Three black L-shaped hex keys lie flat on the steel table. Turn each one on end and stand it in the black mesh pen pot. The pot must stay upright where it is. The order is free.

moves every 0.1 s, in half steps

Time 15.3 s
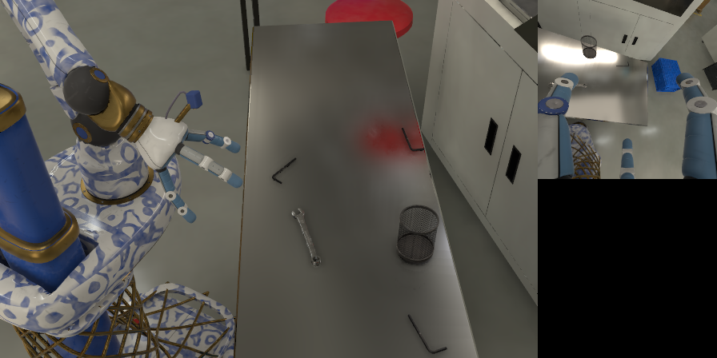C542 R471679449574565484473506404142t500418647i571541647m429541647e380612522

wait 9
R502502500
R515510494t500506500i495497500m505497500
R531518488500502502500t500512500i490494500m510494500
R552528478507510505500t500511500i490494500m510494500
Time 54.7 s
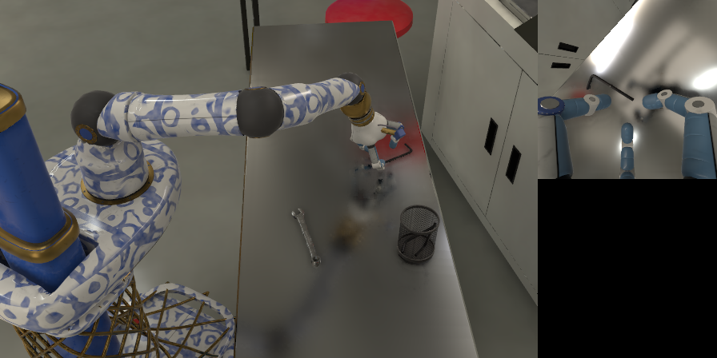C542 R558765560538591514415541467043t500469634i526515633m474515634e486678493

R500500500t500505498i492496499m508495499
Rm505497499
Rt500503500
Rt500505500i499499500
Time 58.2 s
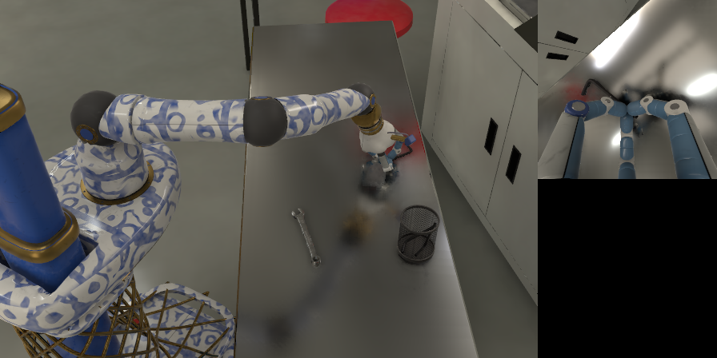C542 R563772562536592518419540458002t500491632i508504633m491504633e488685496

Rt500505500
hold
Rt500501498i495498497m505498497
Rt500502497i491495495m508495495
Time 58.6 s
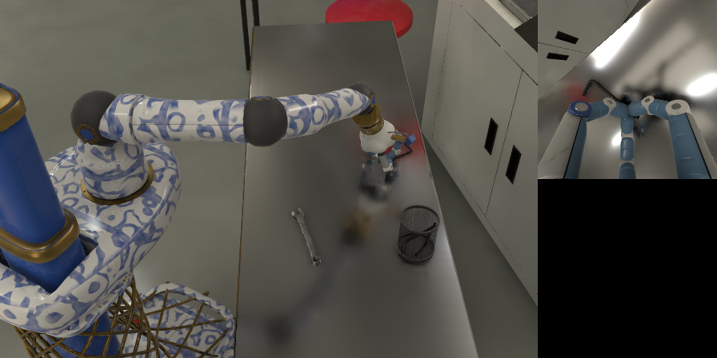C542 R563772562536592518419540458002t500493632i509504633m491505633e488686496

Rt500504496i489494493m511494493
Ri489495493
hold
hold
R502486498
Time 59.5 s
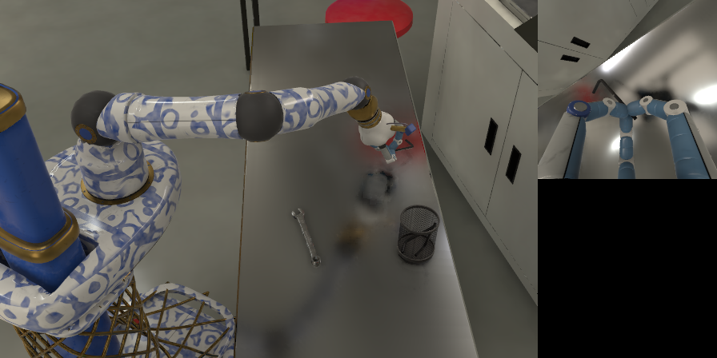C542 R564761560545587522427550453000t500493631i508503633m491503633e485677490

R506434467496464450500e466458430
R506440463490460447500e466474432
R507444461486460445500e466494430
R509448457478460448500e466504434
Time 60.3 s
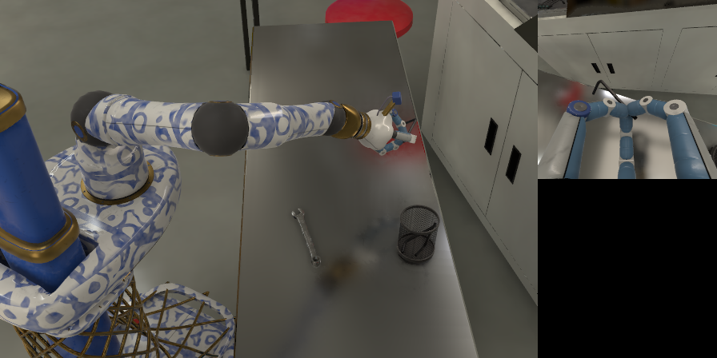C542 R569736541576554536508548412000t500493631i508503633m492503633e471664467

R513464442446464472500
R511466442447464474500
R509470441447466476500
R507474441447464476500
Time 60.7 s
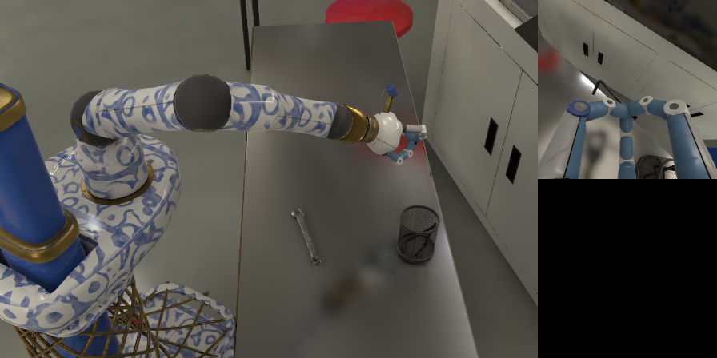C542 R571729529577553535538505408000t500493631i508503633m491503633e465652468

R507478441447464476500
R505480443447464476500
R503484443447464476500
R503486443445464478500
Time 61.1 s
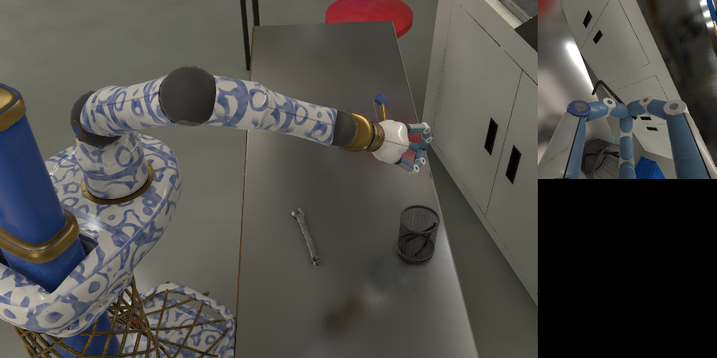C542 R572725516577554534558461429000t500493631i508503633m491503633e460648466

R503486443444464482500
R502488447442462487500
R500492450443462493500
R500494452444460501500
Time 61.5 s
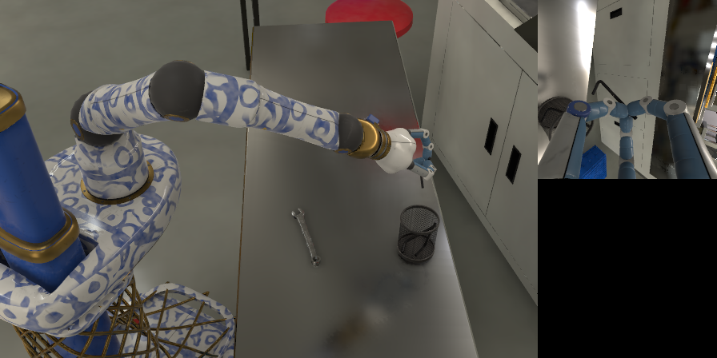C542 R572723504574560531567432471000t500493631i508503633m491503633e458645466

R501496458444460505500
R502500464450462506500
R501504472459466507500
R500508480473476507500
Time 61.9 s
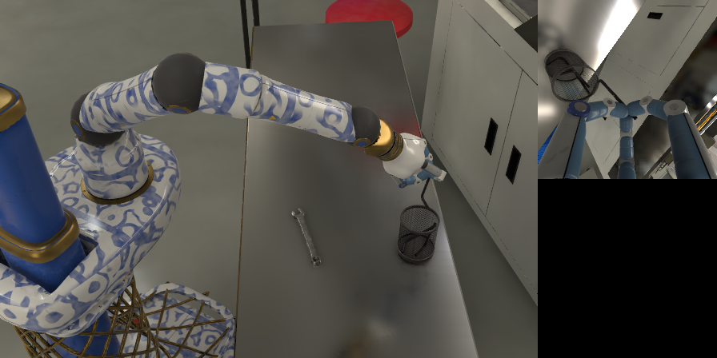C542 R572723496563573526571432518000t500493631i508503633m491503633e459644469

R499510490482486504500
R500508496492494501500
R500502498496498500500
Ri490495492
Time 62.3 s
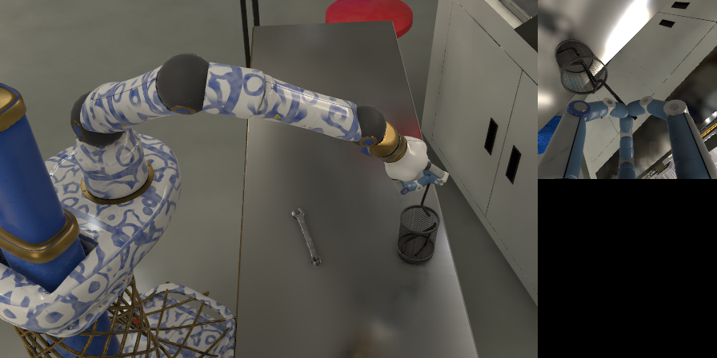C542 R572725494560577524571436529000t500493631i508503633m491503633e460644470

hold
R500504500502500500500
R498520500505500495500
R498538498507502491500
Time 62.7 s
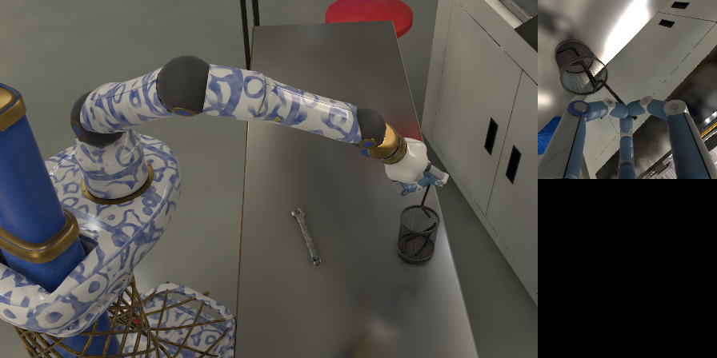C542 R572727494561576525570434528000t500493631i508503633m491503633e460646468

R500552496505502493500
R500558498
R500552500
R498538502
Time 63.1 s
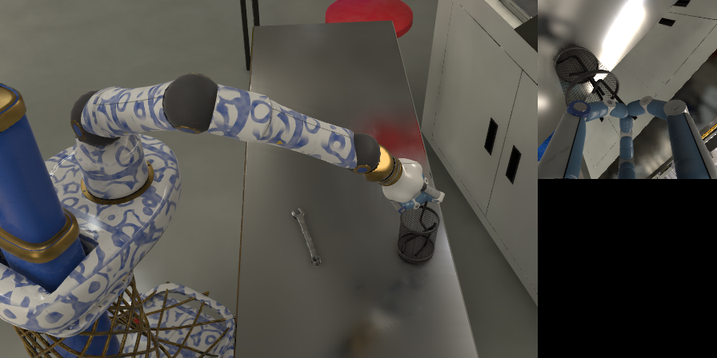C542 R572738494563573526569432525000t500493631i508503633m491503633e463652465

R498522500
R500512500t500503498i492496495m508497495
R500504500t500501499i497499498m503499498
R500498500t500499500i501500500m499500500
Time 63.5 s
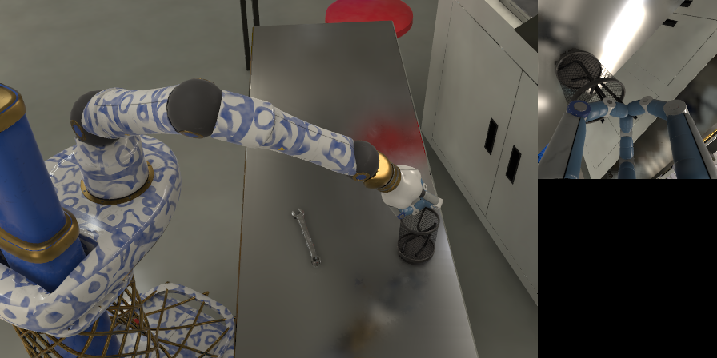C542 R572742494563573526569432525001t500493631i508503633m491503633e464654465

Rt500499500i501501500m499501500
Rt500497500i503502500m497502500
Rt500493501i505504500m495504500
Rt500493501
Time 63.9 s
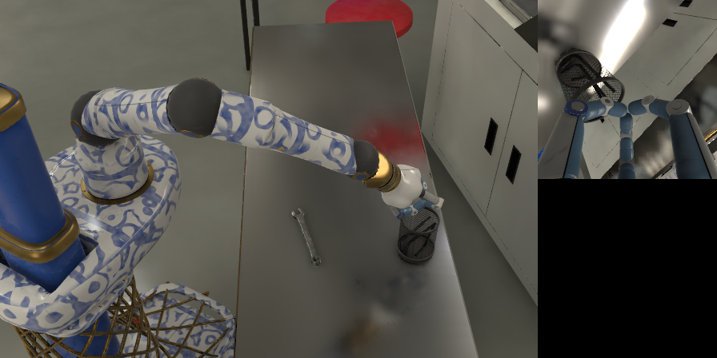C542 R572741494563573526569432525007t500489632i511505633m489505633e464653465

Ri503503500
R500490500
R500474500
R496452498502500496500
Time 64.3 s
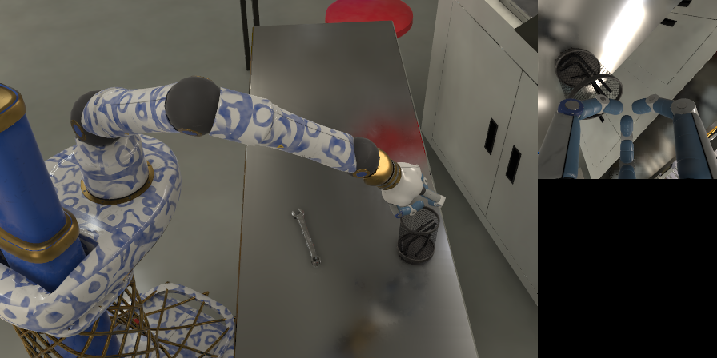C542 R572740494563573526569432525015t500485632i514508633m486507633e463652466

R487432495503500494500m501501499
R475424491505500489500t500494500i505503499m496504499
R462424484506498485500t500492501i507504500m494504500
R453432479508498483500t500495500i504502500m496502500
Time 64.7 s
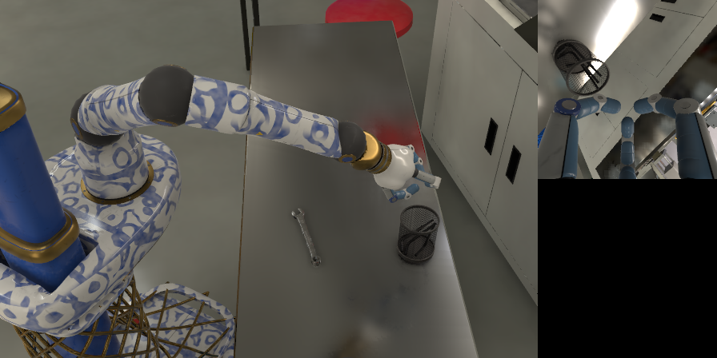C542 R567723492569567528563426523024t500480633i517510633m483510632e452644461

R447444478508500483500t500493500i506504500m493504500
R454460481507500487500t500489501i509505501m490506501
R462474484505498489500t500487505i514508507m486508507
R477488491503498494500t500484514i516509514m485509514
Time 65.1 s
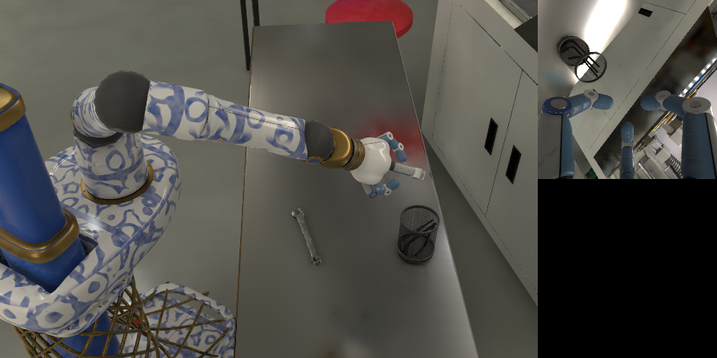C542 R557713487575559530555419520047t500468635i527516635m473516635e438641453

Rt500483512i515509511m485508511
Rt500482507i515509506m485509506
Rt500483502i515508502m485509502
Rt500483500i516509501m484509501
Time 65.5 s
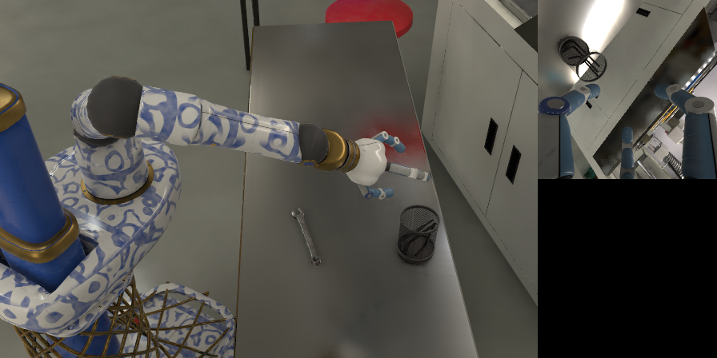C542 R556713487576558531554418520091t500446647i547527647m454527646e436642452

Rt500482499i516509500m484509500
Rt500483499i516509499m484509499
Rt500483499i514508499m486508499
Rt500490500
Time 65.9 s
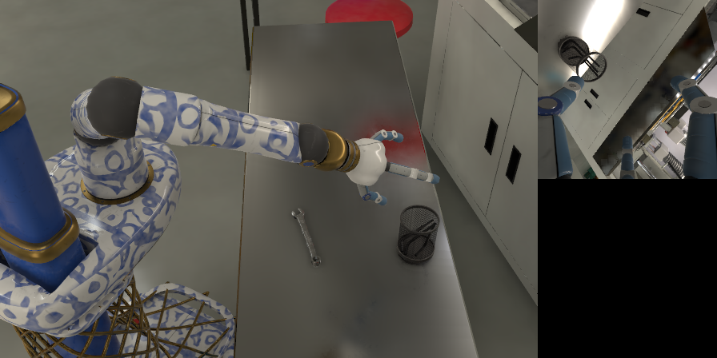C542 R556713487576558531554418520137t500423647i567538647m434538646e436642452

Rt500495500
hold
hold
hold
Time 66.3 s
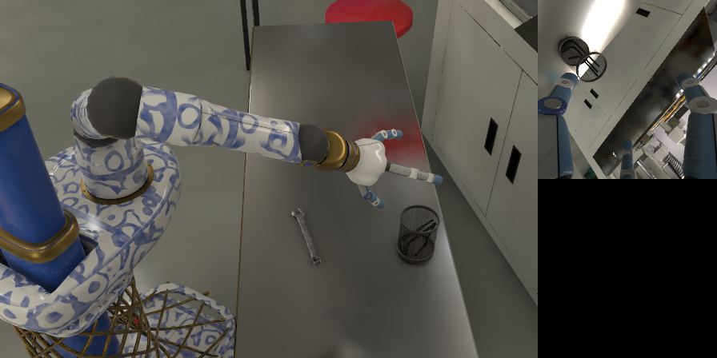C542 R556713487576558531554418520142t500418646i571541646m429541646e436642452

hold
hold
hold
hold
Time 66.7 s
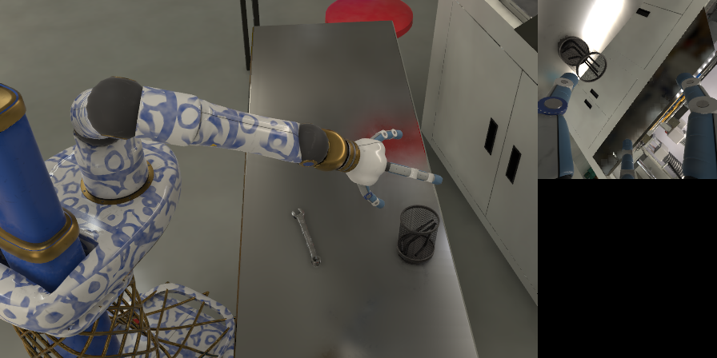C542 R556713487576558531554418520142t500418646i571541646m429541646e436642452

hold
hold
hold
hold
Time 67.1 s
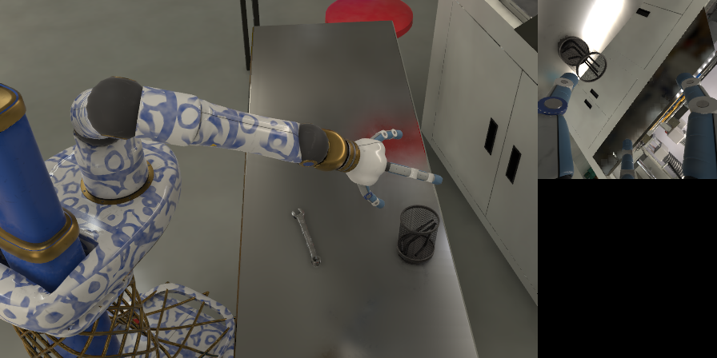C542 R556713487576558531554418520142t500418646i571541646m429541646e436642452

done
